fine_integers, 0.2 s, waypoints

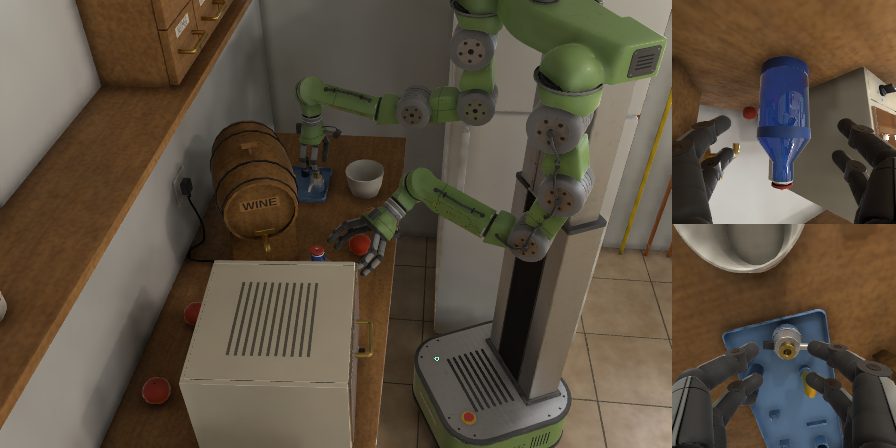R 453 -450 101, 0 0 -100, 61 79 0, 47, tips 18 -31 146, 18 31 146, -18 31 147, -18 -31 147. L 498 17 135, 83 23 -50, -26 97 1, 106, tips 18 61 147, 18 -61 147, -18 -61 147, -18 60 146. Base. Camera 849 1197 1286, -20 -74 -65, -95 30 -4
45340,-44996,10050,-10100,-29714,-25,4669,1801,-3139,14641,1842,3131,14627,-1842,3059,14661,-1842,-3080,14673,49831,1748,13496,-2693,20865,1629,10593,1842,6105,14663,1842,-6089,14656,-1842,-6089,14657,-1842,6041,14647,0,0,0

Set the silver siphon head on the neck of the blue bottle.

45364,-44790,9157,-10485,-29569,-35,4721,1795,-3158,14637,1842,3142,14622,-1842,3088,14665,-1842,-3111,14679,51150,2123,12642,-2694,20864,1629,10576,1843,6120,14659,1842,-6068,14643,-1842,-6068,14643,-1842,6071,14642,16,-3,1
